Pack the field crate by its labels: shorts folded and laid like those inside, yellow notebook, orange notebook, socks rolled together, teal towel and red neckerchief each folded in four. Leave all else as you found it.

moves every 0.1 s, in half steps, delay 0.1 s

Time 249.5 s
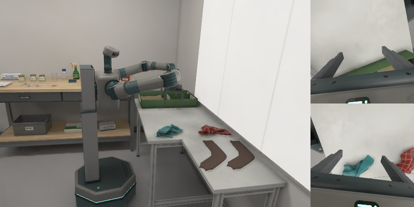C518 R549644677500600500599500490128e530572595 L544641746500600500401500510128e481581803

B496446494
B495442493
B494437492
B493434491
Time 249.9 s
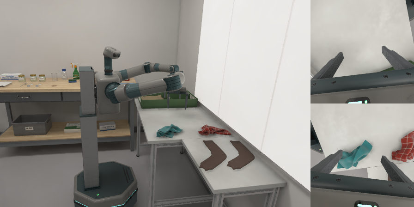C518 R555644653500600500599500488128e534572571 L551641721500600500401500512128e489581779

B493431491
B493429490
B494427490
B494427490
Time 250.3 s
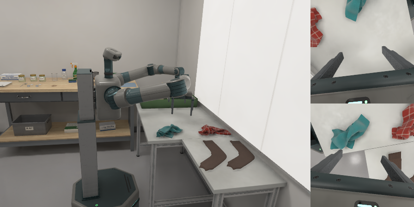C518 R561644620500600500599500485128e538572538 L559641688500600500401500515128e499581748

B493427491
B493427491
B493428491
B493431491
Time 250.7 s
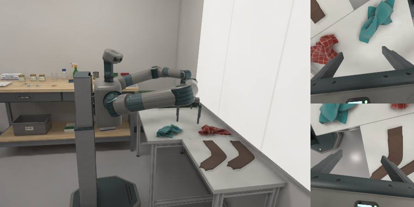C518 R567644581500600500598500482128e543572495 L568641649500600500402500518128e510581707

B493434491
B494437491
B495441492
B495446493
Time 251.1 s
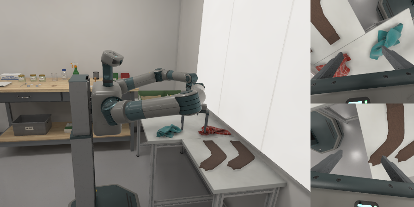C518 R571644552500600500598500480128e544572472 L573641621500600500402500520128e516581684

B496452494
B496457495
B497463495
B497470496
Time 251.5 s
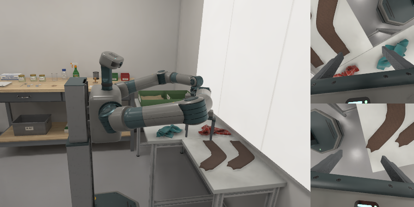C518 R574644528500600500598500478128e545572449 L577641597500600501402500522128e521581661

B498477497
B499484498
B499491499
B501495500
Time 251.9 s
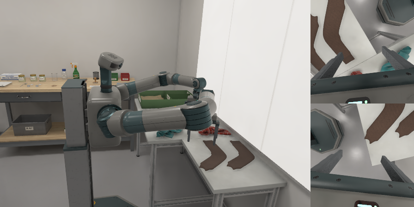C518 R575644516500600500597500477128e546572437 L579641585500600501403500523128e524582650

B507491500
B516482500
B524472500
B531463500
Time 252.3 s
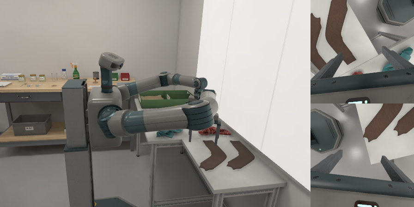C518 R578643514500600499597500477128e549572433 L582641582501600500403501523128e528582646

B536457499
B540453499
B541451500
B541452500
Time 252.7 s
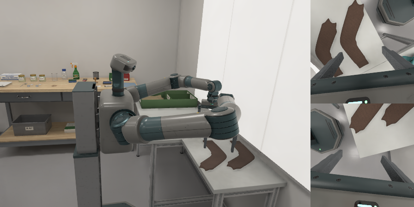C518 R597644498500600500597500477128e567572419 L601641567500600500403500523128e546582631

B538455500
B534460499
B528467500
B521476500
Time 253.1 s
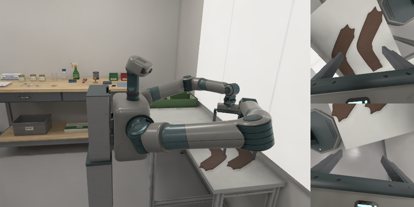C518 R617644483499600500597501477128e587572403 L621642551500600501403500523128e566581616

B512486500
hold
hold
hold
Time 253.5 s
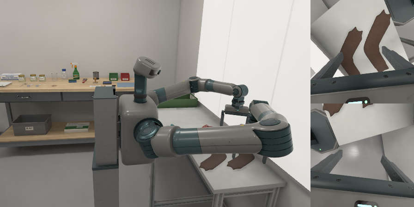C518 R624644477499600500597501477128e595571398 L628641545500600501403500523128e573581611

hold
R504502497
hold
hold
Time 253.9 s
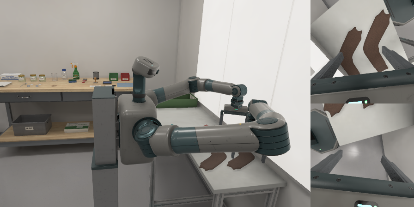C518 R624644477500600500597500477128e594572398 L628641546500600500403500523128e573582611

hold
hold
hold
hold
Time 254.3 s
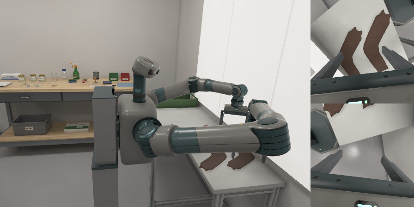C518 R624644478500600500597500477128e594572398 L628641546500600500403500523128e573581611

R498498512500512500460 L498500512500484498460
R497498525500524500460 L497500525498468498460
R497498535500534500460 L499500535497456496460
R497498539500538500460 L499500536495452497460
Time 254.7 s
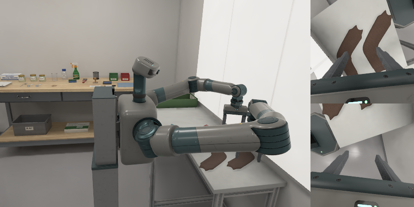C518 R624644480500600500595500469088e595571399 L628641548501600500401501513083e572582612

R497498539500540500466 L499500536495452497462
R497498539500540500500 L499500536495450497500
R497498539500538498500 L499500535498450498500e483498525
R497498539500538498500e510486539 L497500537498450498500e485496524
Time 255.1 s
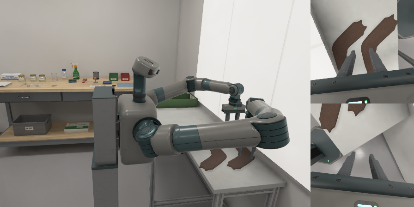C518 R624644487499600500584500446045e597569406 L628642555503600498402503481045e569582619

R497498537500538500500e510486539 L499500535498452498500e485496522
R499498536500538500500 L499500536497452496500
R499498536500538500500 L499500536497452496500
R499498538502538500500 L499500536497450496500
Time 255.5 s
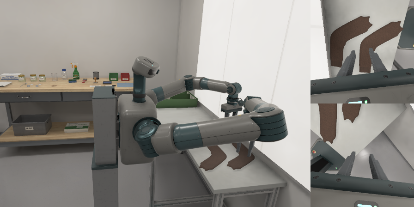C518 R624644492500600499572500431045e599567411 L629642560505600498410504457045e567581622

R497498537502538500500 L499498536497450496500
R497498537502540500500 L499498536497450496500
R497498537500540500500 L499500536497452496500
R497498537500538498500 L499500536495452497500e486500518
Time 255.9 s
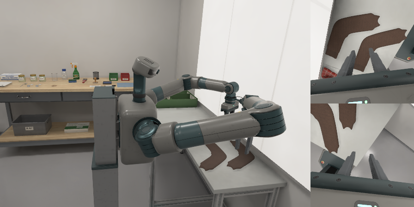C518 R624644498499600500555500417045e600566417 L629642566508600498426504433045e563581626

R497498537500538498500 L499502536496452499500e484498518
R499498536500538498500e504488542 L499500536496450499500
R499498536500538500500e504488542 L499500535497450496500
R499498536500538500500e504490542 L501500534497450496500
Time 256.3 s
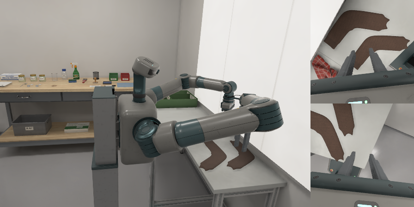C518 R625644505500600500535500406045e601564423 L629643572509600498447503415045e560581630

R497498537502538500500e504492540 L499500536497450496500
R499498536502538500500 L499500536498452498500
R497498537500538500500 L499500536497452496500
R499498535500540500500 L499500536497452496500
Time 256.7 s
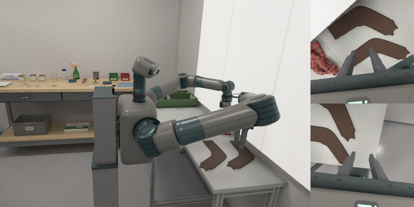C518 R625644511500600500514500401045e601562429 L630643578511599500474503404045e557580633

R497498537500540500500 L499500536497450496500
R499498536502538500500 L499500536497450496500
R499498536502538498500 L499498535498450498500
R499498533500536498500 L499500535498454498500e489496510
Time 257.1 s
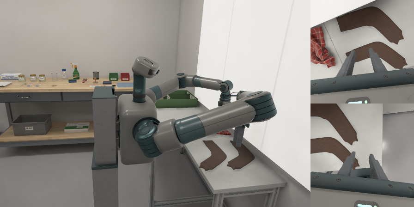C518 R625644517500600500491500400045e601560436 L630644585513599501502501400045e555581636

R497498523500526500500 L499498522498468498500
L498498512
L498498502
R498500498
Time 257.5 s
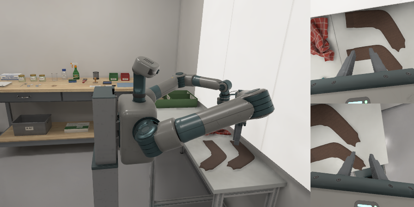C518 R625644521500600500477500403045e601559441 L630644589514599502520500402045e553580638

hold
hold
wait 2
R499498496 L499498494
R499498494
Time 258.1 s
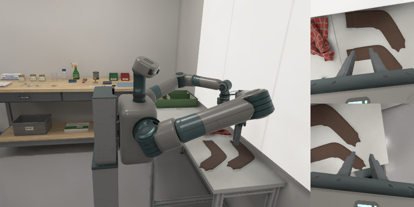C518 R625644521500600500477500403045e601560441 L630644589514599502520500402045e553580638

hold
hold
hold
hold
R506524511500514500494 L521522509501502496495
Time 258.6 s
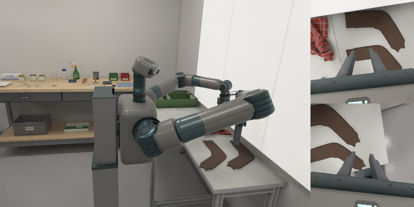C518 R625644520500600500477500403045e601560440 L630644588514599502520500402045e553580638

R515548522500526500500e511522537 L545548522503504492500
R523568533500536500500 L565568531503504490500
R527572537500538498500 L571574534502506488500
R525574537500540498500 L571574534502506488500
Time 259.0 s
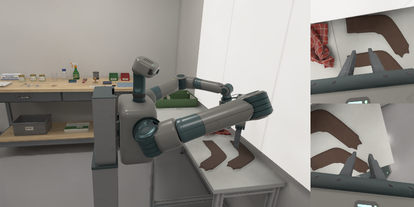C518 R628652524499600499463499407039e603562444 L638652591517598503518500402040e555584637

R523574535502540498500 L571572534502506488500
R523572535502540498500 L571572534502506486500
R523574537502540498500e512548555 L571574534502506486500e522550481
R523574537502538500500e510550557 L571574534504508485500
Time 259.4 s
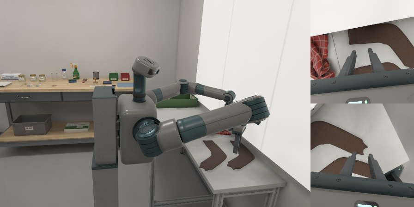C518 R633666531500600499441499419039e606571455 L651666598525597503514499401040e559594635

R523572535502536500500 L569572535504506487500
R517568524502526500500 L556566524503504490500
R510562511 L540564515
R502560502 L527558506
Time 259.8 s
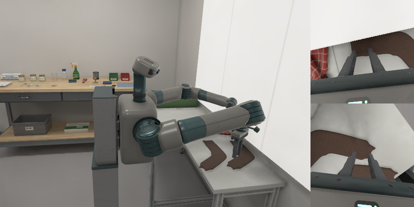C518 R636677536499600500429499430039e607577461 L661677602529596503511500401040e562600632

R498556498 L521554503
R497548496500500498500 L514544502
R498538498 L508534499
R498530498e501520510 L502526498
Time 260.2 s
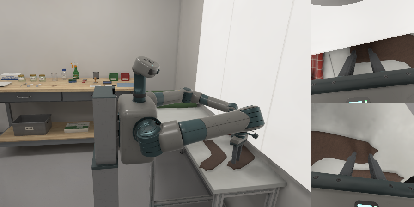C518 R636686536500600500428500431039e608583463 L665686603530595503511500401040e564606629

R500526498 L498520498
L498512498
R500508498 L498506498
hold
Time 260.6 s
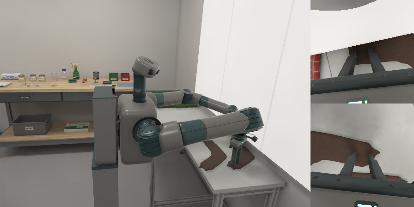C518 R636690536500600500428500431039e608585464 L665689603531595503511500401040e565609629

hold
hold
R498502498
R498504498
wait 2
R500504498500500500490 L498502498500500500490
R500504498500500500490 L498502498500500500490
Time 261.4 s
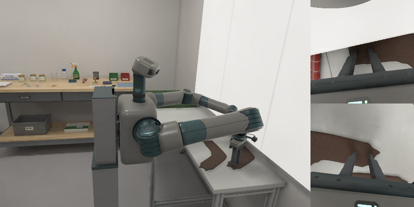C518 R636690536500600500428500431037e608586464 L665689603531595503511500401040e565609629

R498504498500500500497 L498502498500500500496
hold
L498502498500500502497
hold
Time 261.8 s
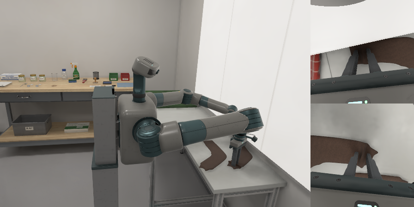C518 R636690536500600500428500431026e608586464 L665689603531595503511500401025e565609629

R498504498500500500490 L498502498500500500490
R497504496500500500490
R497504496500500500497 L496502501500500500497
hold
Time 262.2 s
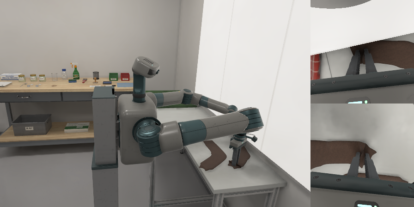C518 R636690536501600500428500431017e608586464 L665689603531595503511500401012e565609629

hold
hold
R497504496500500502493 L498502500500500500494
R497504496500500502493 L498502500500500500494
R497504496500500500495
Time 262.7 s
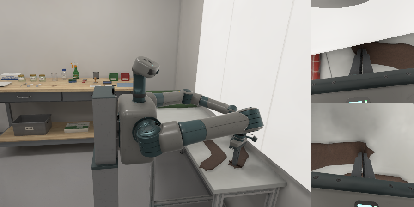C518 R636690536501600500428501431004e608586464 L665689603531595503511499401004e565609629

hold
hold
hold
hold
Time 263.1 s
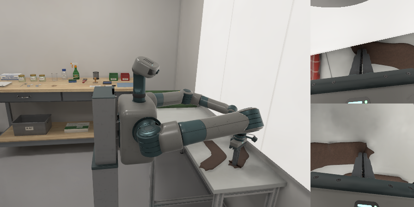C518 R636690536501600500428501431003e608586464 L665689603531595503511499401004e564609629

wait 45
R496488499 L492490497
R492474501 L487476494e500484502
R490460503 L483464492e497472506
R489452506 L481456491e497474506
R491448505 L479454491
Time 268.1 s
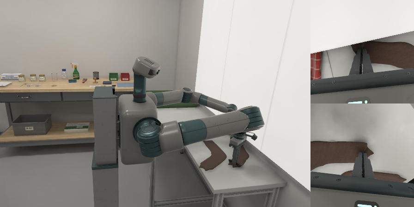C518 R635686537501600500428500431003e608584463 L663685603531595503511499401004e564607630

R488452504 L478458489
R476466499 L467470493501500504500
R461482495498498502500 L453484493501498506500
R448494491e495482497 L440492492499496508500
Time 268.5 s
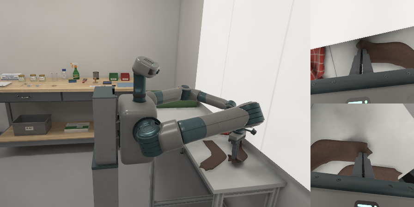C518 R633679537501600500428501431003e607579463 L659680601530595503511500401004e561603633

R444498492500496502500 L436496493499496508500
R442498490500496500500 L437496495499496508500
R442498490500496500500 L437498495499496508500
R444498490500496500500 L437498495499496508500e477490521
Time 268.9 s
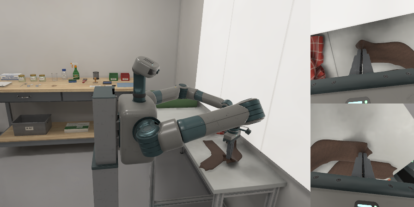C518 R623679536500600500429500429003e606574461 L648679601526597504514500401004e556601639

R444498490500496502500 L434498493497496508500
R444498490500496502500 L434498493497496508500
R442498490500496502500e496486501 L434498493499496508500
R442498490500496500500 L437498495499496508500
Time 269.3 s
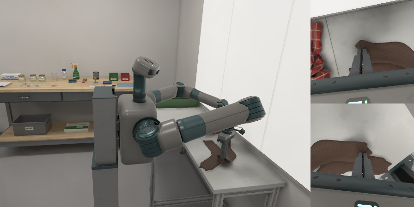C518 R614679535500600500431500428003e605571460 L637679600522598503516500401004e551599643

R444498490500496500500 L436498493499496508500
R444500492500496500500 L437498495499496508500
R444500490500496500500 L436498493499496508500
R442500490500496502500 L437498495499496508500
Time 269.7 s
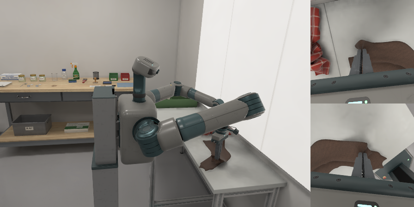C518 R606679534500600500432500426003e604569460 L628679600518598503518500402004e548599646

R444500492500496502500 L436500493499496508500
R453508493 L447508495
R465518495 L461518495499498504500
R473526496 L471526496e491508507
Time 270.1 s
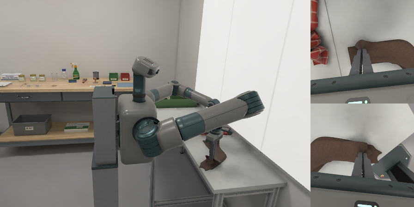C518 R597680533500600500434500425003e604567461 L619680599515599503520500402004e544599649

R477530495 L475528495
R477530495e501512518 L475526495
R477530495 L475524495
R481520497 L481518497
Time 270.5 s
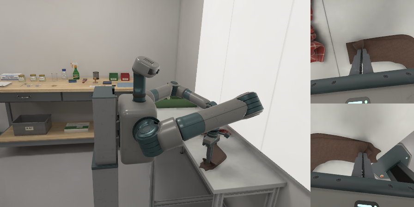C518 R593685533499600500434500425003e604569463 L615685599514599503521500402004e542600651

hold
hold
hold
hold
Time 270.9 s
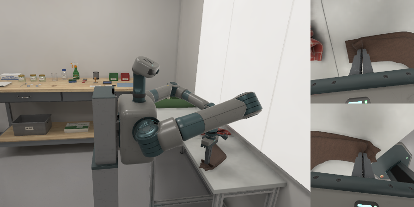C518 R592687533499600500434500425003e604569465 L613687599514599503521500402004e541602651

R498500498500498498500
hold
hold
R500498498500500500500
hold
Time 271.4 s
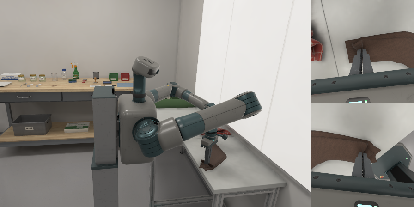C518 R592687533500600500434500425003e604569465 L613687599514599503521500402004e541602651

R499502496 L500502498
R497510496 L502510502
R497512496500500500540 L502512502500500500540
R497510496500500500540 L500508502500500500540
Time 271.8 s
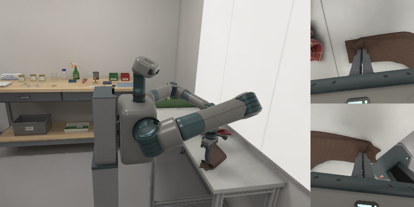C518 R592688533500600500434500425003e604570465 L613687599514599503521500402004e541602651

R498504498500500500527 L500502500500500500540
R498500498 L498500498500500500511
hold
hold
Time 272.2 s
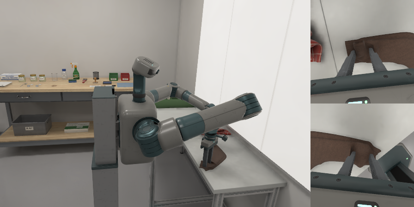C518 R591689533500600500434500425045e604571466 L613689599513599502520500402045e541603651

R500486498 L498486498
R500462498 L496462499
R499438496 L494440497
R499426496 L494426497
R503422481500492500500 L486424490502504500500e494460501
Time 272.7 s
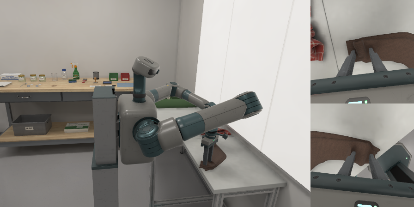C518 R592683532500600500434500425045e603566463 L613683599513599502520500402045e540599652

R515420460500480500500 L479422479502508500500
R525418436500468500500e492460412 L467424468500512500500
R530416423500462500500 L462422461500514500500
R531416419500458500500 L460422459500514500500
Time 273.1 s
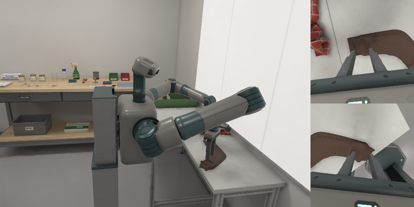C518 R594672528500600500441500419045e602561454 L610672597514599502517500401045e539594652

R531416419500458500500 L460422461500514500500
R531416417498458500500 L460424461500516502500
R531416417498458500500 L462424461500516502500
R525430432498466500500 L467436466500514502500
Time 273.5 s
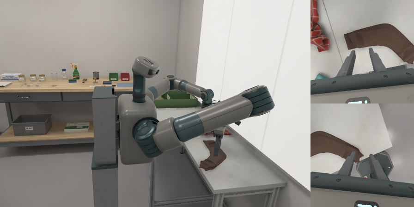C518 R599658514500600501462501407045e599556436 L604659591515599501509500400045e537588653

R514456456498478500500 L479460477
hold
hold
hold
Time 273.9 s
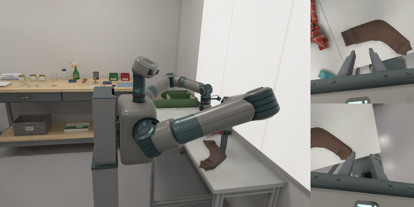C518 R602649505500600500477500403045e596554425 L600651586514599500503500400045e536584652

hold
R512494484500486500500
R524490470500470500500e500512470
R535488461502458500500e500518458
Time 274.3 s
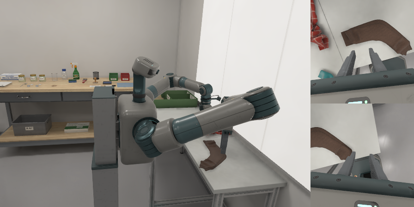C518 R603648505500600499481499402045e596555423 L600651587514599500503500400045e537584652

R538486456500454500500
R538486456500454500500
R538484456500454500500
R538484456500454500500
